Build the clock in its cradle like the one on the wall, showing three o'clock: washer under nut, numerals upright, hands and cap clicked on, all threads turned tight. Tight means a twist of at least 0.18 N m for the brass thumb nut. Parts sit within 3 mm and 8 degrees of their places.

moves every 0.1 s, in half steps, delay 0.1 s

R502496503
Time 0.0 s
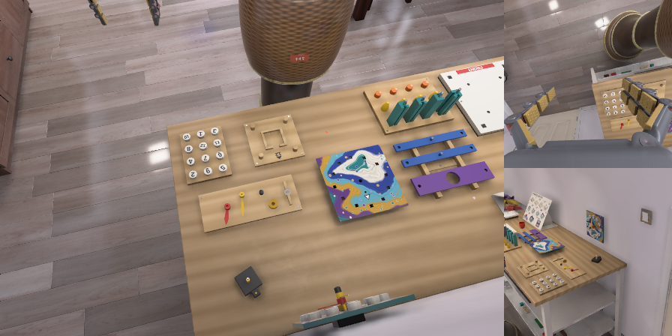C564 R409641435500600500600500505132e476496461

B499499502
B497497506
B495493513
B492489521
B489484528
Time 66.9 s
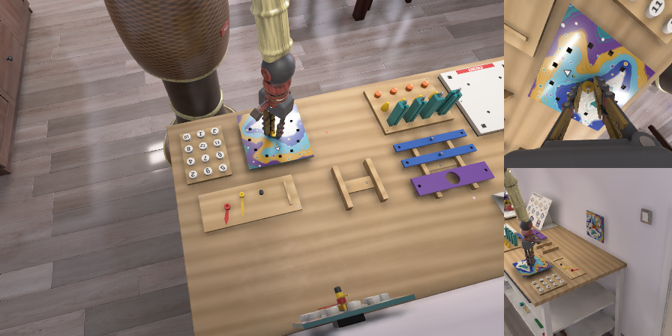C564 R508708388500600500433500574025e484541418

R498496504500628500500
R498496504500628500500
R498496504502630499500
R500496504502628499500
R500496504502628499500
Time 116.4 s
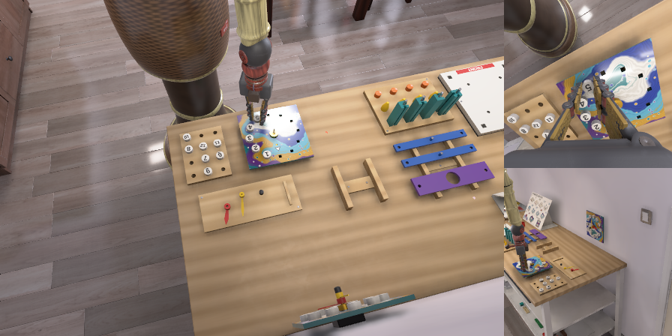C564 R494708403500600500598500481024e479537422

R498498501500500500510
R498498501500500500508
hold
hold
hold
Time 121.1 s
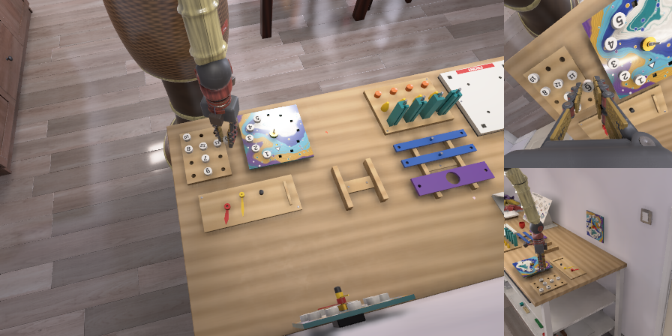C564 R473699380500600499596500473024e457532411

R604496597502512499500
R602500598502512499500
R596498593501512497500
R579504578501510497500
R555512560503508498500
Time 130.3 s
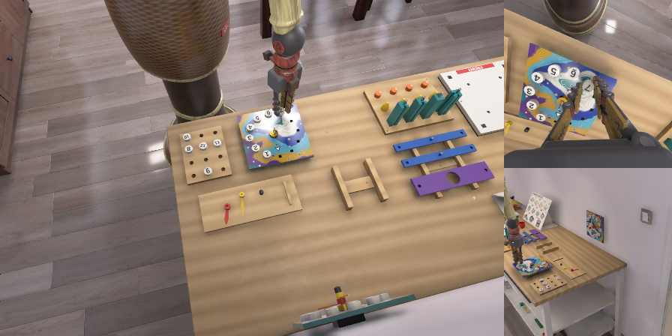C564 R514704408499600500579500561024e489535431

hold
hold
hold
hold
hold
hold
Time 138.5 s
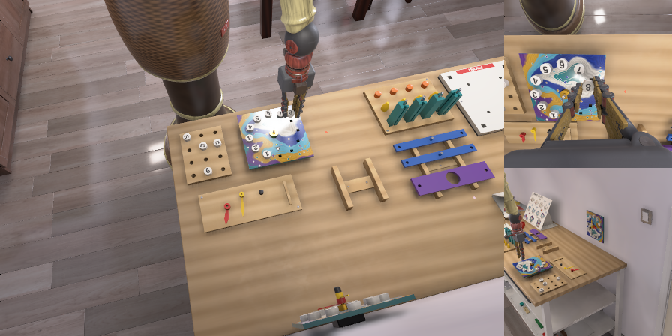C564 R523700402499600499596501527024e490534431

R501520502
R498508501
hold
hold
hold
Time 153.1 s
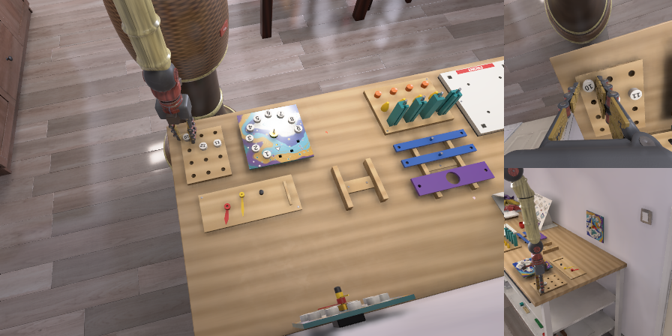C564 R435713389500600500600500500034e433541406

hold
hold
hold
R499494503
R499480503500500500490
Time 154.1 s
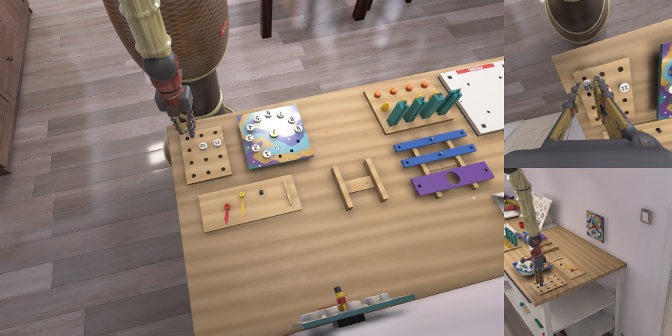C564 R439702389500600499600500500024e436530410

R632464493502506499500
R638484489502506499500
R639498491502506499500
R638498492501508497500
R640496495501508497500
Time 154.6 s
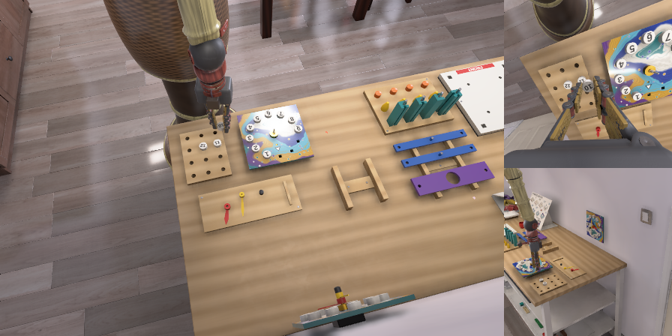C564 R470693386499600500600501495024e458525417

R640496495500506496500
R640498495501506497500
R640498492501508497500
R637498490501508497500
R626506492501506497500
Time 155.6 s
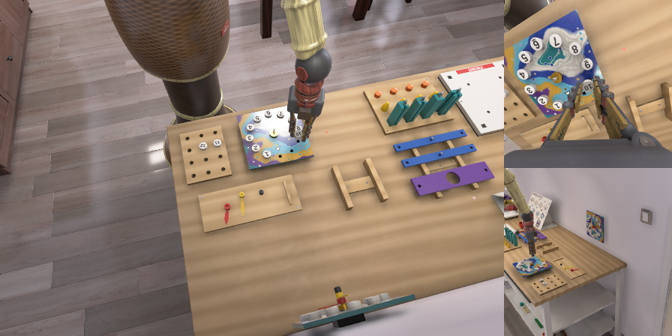C564 R527701382499600500599501485024e490541421

R498508504
hold
hold
hold
hold
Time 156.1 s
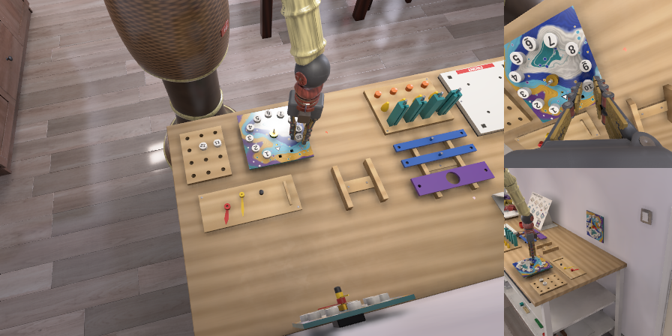C564 R527704382500600500599500485024e491544420

R498498501
hold
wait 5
R499498503
R499502503500502500500
R499506503
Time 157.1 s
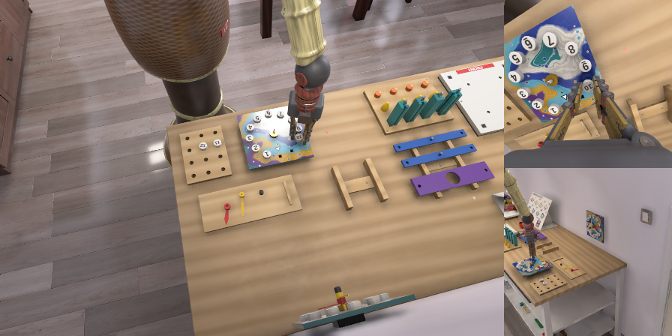C564 R527705382500600500599500485024e491544420

R499508503
R499510503
R498510504
hold
hold
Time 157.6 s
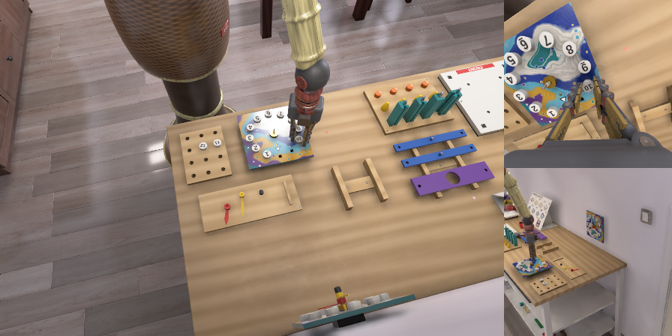C564 R528708382500600500599500484024e492547420

hold
hold
R499498503500500500510
R499498503500500500508
hold
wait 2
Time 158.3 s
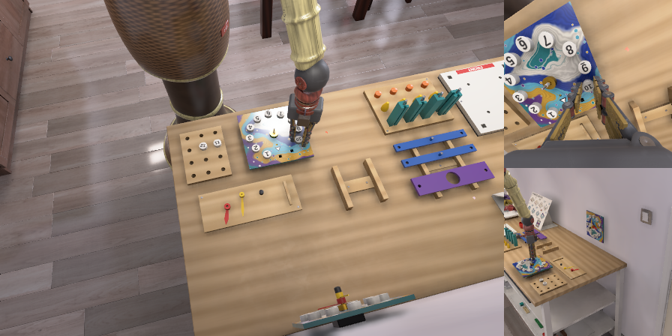C564 R528708382500600500599500484024e492547420

R498496501
hold
hold
R498486504500500500503
R498470504
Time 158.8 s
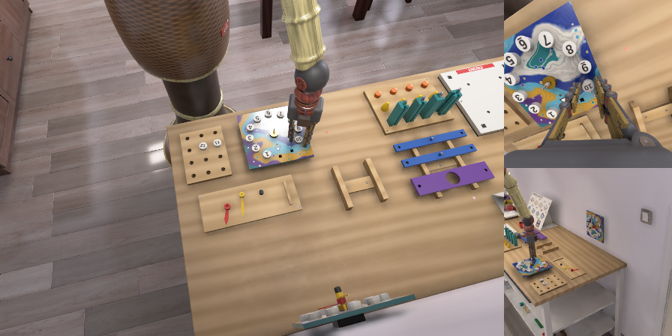C564 R527708382500600500599500484032e492547419

R488450503
R468434502499502498500
R437440503
R402464504500504500500
R375488505
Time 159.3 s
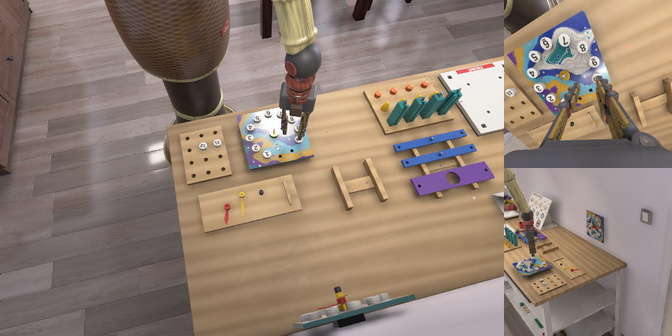C564 R519696382501600499599499483035e486536422

R362498504501504502500
R361496502
R357498504
R358500506499504503500
R361504506
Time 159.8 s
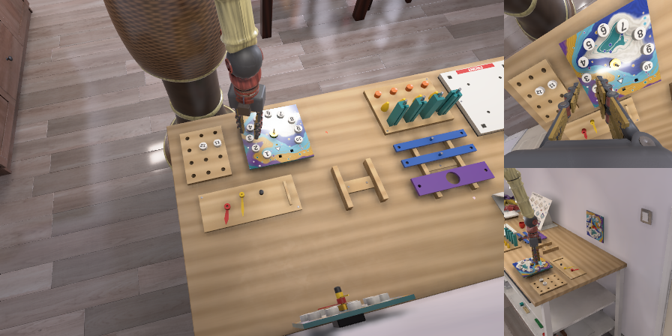C564 R485696383501600500598499480035e468529417

R379518505499504503500
R407544503
R441556505
R473550503
R494530499498500501500
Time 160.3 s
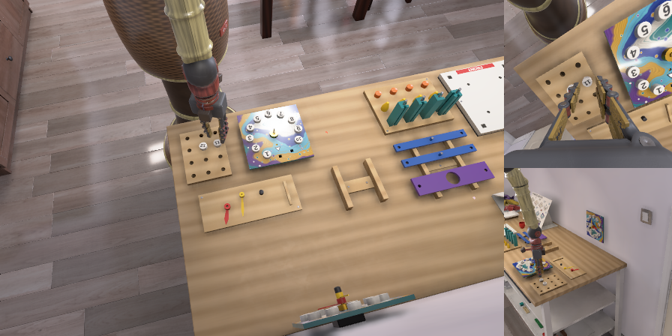C564 R461705384500600500598500478035e453533410

R499514503
R498504504
hold
hold
hold
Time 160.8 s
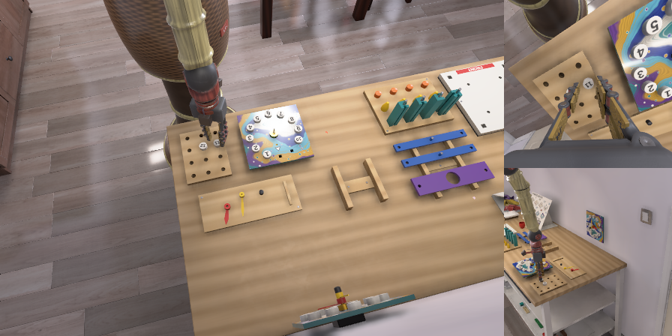C564 R461708384500600500598500478035e453537408

hold
hold
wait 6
R498506501
R497516499
R497524499
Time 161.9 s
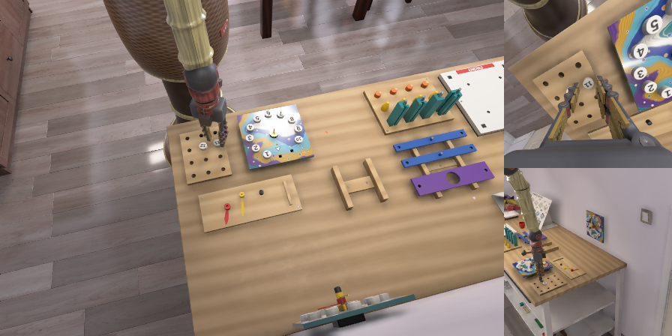C564 R461708383500600500598500478035e453538408

R497522499500500500481
R499512503
R499502503
hold
hold
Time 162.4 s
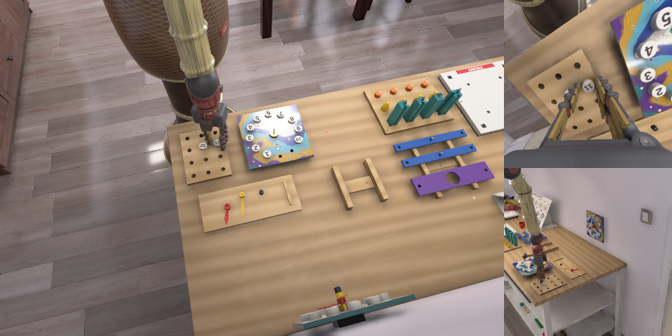C564 R461713383500600500598500478034e454542406

hold
hold
hold
R499494503
R499480503
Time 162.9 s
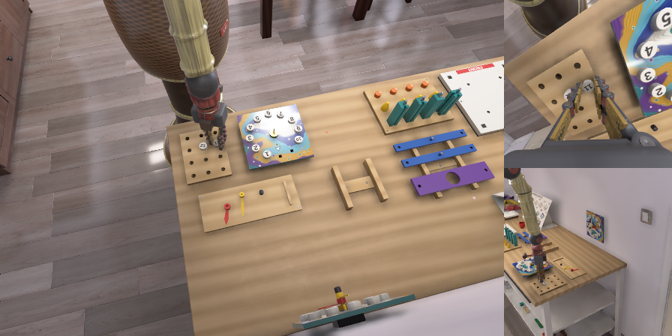C564 R461713383500600500598500478024e454542405

R504462502
R519434497
R541416497500502500500
R574416490
R601432487502504499500
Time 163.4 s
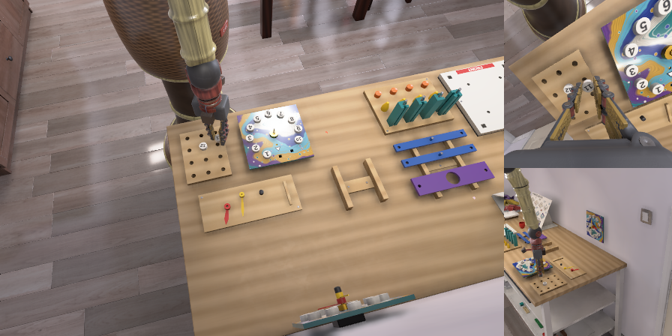C564 R465702382500600499597500478024e455533411

R623460480502504499500
R632482479501506497500
R633498481
R631498482499504498500
R627500482499504498500
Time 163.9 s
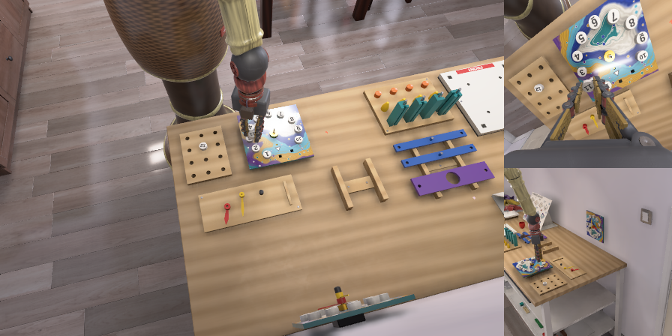C564 R494694378499600500597501474024e470530417

R616506484501504497500
R592526488501504497500
R564546492
R534550497
R512536500
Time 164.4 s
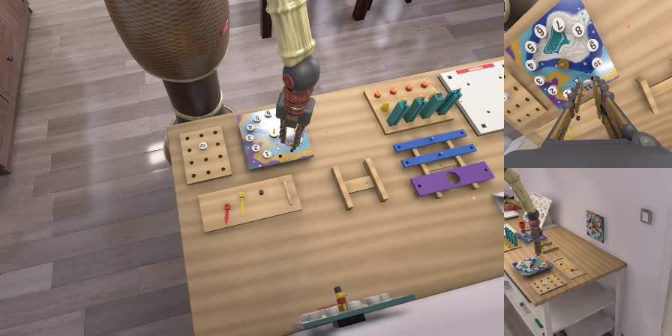C564 R520699373499600500596501471024e485540417

R498518501
R497506502
hold
hold
R499498503
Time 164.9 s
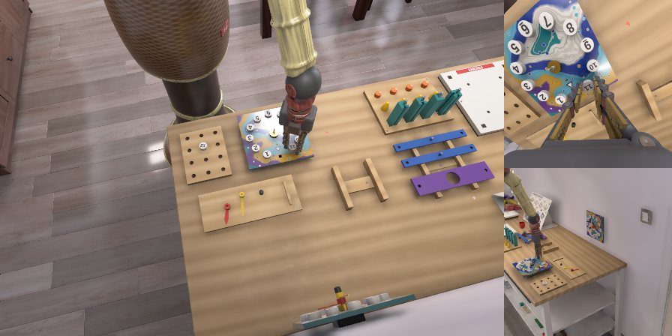C564 R522704373500600500596500471024e487545416

hold
R499498503
hold
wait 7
R499500503500502500500
R499502503
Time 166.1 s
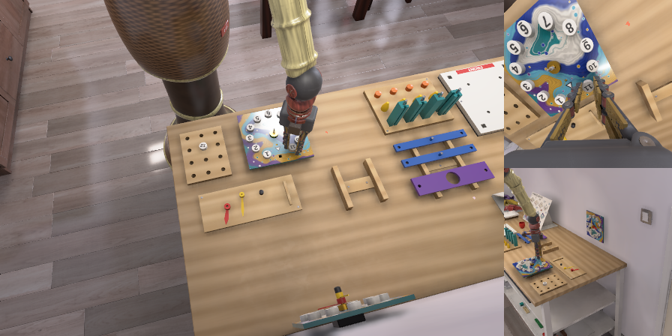C564 R522705373500600500596500471024e487545416

R498506504500502500500
R498508504
R498510504
R499510503
hold
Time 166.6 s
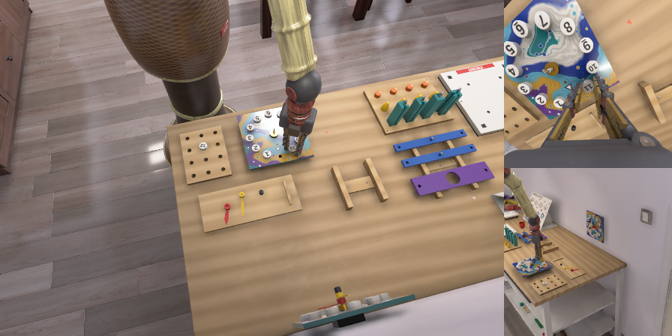C564 R522707373500600500595500470024e487547415

hold
hold
R498498501499500498510
R498498501500500500508
hold
hold
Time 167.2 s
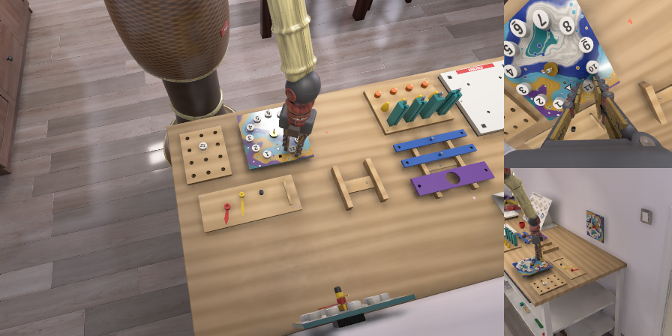C564 R522708373500600500595500470024e487548415

hold
hold
R498492504499500498503
R498480504
R495462503
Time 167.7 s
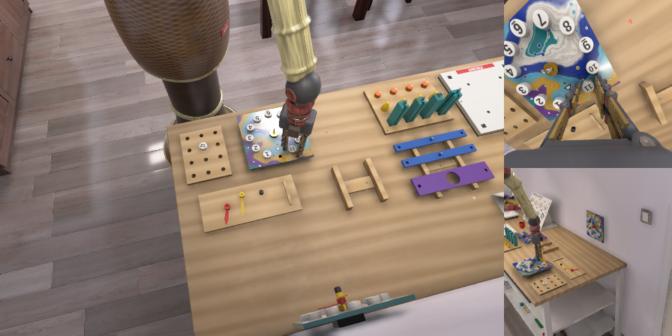C564 R522708373500600500595500470032e487548415

R483442504500504500500
R463436505500510500500
R431450507500520500500
R401474512501528502500
R380492513501534502500
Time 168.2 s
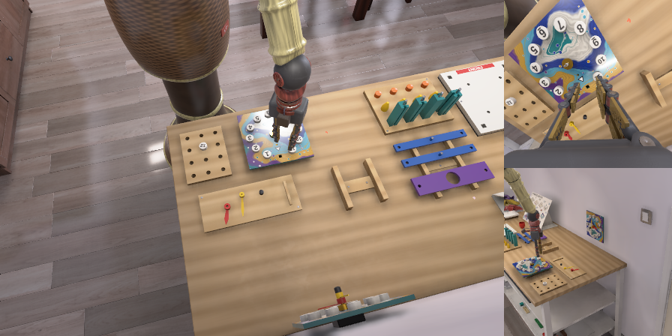C564 R512696374501600500592499461035e481537417

R371496514501536502500
R368498514500536500500
R367498515500536500500
R367496515498538501500
R367498515499538503500
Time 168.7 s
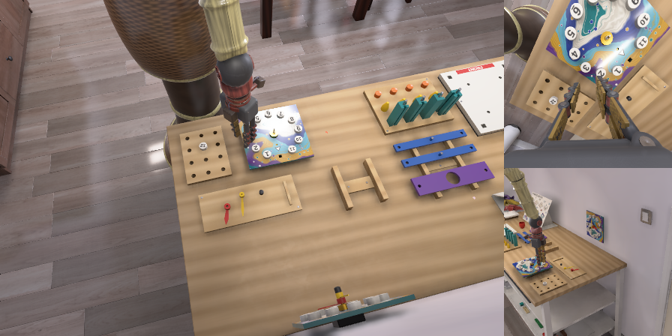C564 R480696377501600500576499435035e464530414

R371502514501536502500
R380512513501532502500
R406534509499526503500
R434554509499518503500
R467554505499510503500
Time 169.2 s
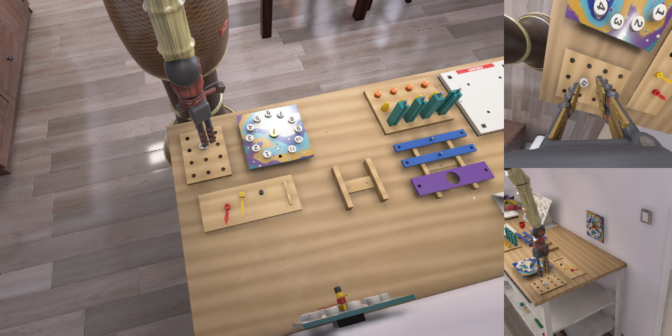C564 R452701380501600500555499417035e446530410

R487538501
R497518502
R498506504
hold
R499498503
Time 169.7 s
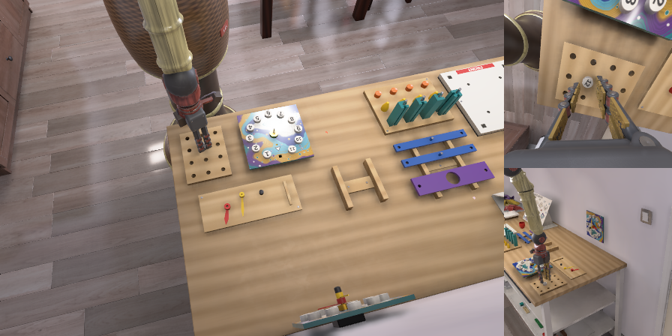C564 R449708380500600500553500415035e444537406

hold
hold
R499508503
R499518506
R497524507
R498520504500500500481
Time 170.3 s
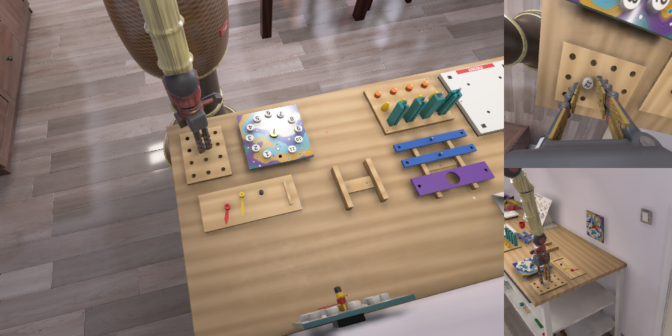C564 R449710381500600500553500415035e444539405

R498512501
hold
hold
hold
hold
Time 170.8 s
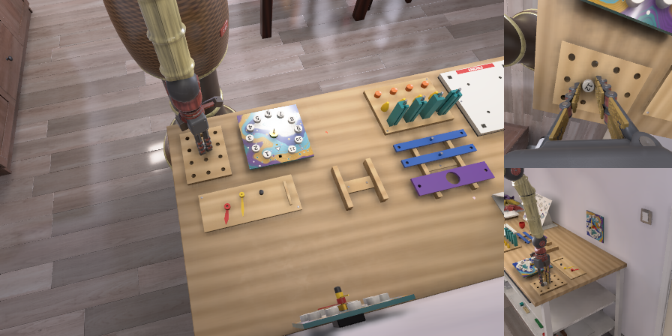C564 R449713381500600500553500415028e444542404

hold
hold
R499494503
R499480503
R504462502
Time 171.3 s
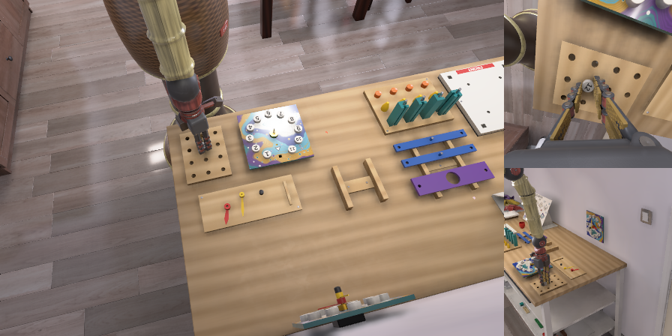C564 R449713381500600500553500415024e444542404

R522438498500496500500
R545424492500494500500
R578438485500490500500
R606466484502486499500
R626488478502484499500
